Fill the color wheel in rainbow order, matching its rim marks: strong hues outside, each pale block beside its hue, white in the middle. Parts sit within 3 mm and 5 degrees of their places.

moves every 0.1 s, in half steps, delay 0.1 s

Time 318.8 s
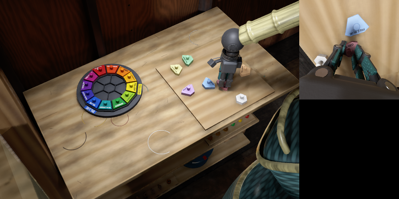C555 R568788477500600500507500600028e660658450

R500498500
hold
R500498500500500500472
hold
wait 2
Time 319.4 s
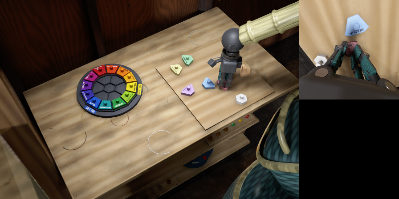C555 R568788477500600500507500600010e660658450

hold
hold
R499478498
R499440498e525484476
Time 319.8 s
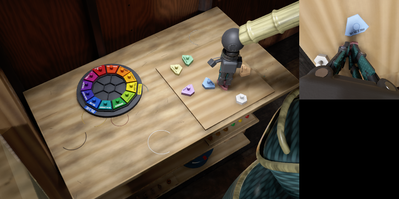C555 R568788477500600500507500600010e661657449

R481426500500506500500e507476478
R446446502500516500500e456468495
R413470507499526498500e411464511
R399482507499534498500e391466517
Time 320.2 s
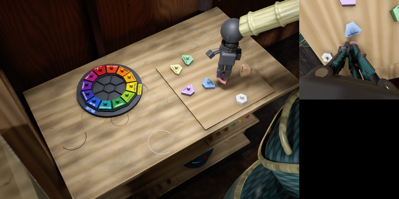C555 R560775477500600500515500599010e653651448

R396486506501540502500e386470513
R393490506501544502500e388476509
R392492507501544502500
R393494509501544502500
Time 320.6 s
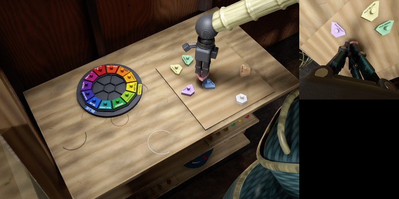C555 R537772479501600500545500589010e627645450

R395494507501544502500
R395496507501544502500e395496497
R395498507501542502500
R393500509501542502500
